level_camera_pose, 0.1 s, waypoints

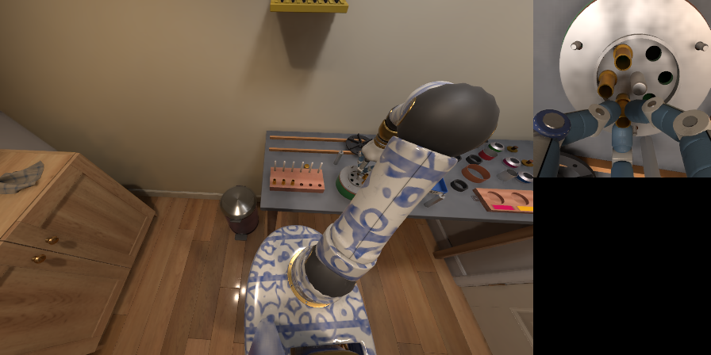R 390 578 432, 0 100 1, -94 0 35, 7, tips 0 -10 146, 10 6 146, -11 7 146. Base. Camera 672, 0 83 56, 100 0 0
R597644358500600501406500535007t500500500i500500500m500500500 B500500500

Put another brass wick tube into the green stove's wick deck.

R597647358500600500406500535000t500509495i487494493m512493493
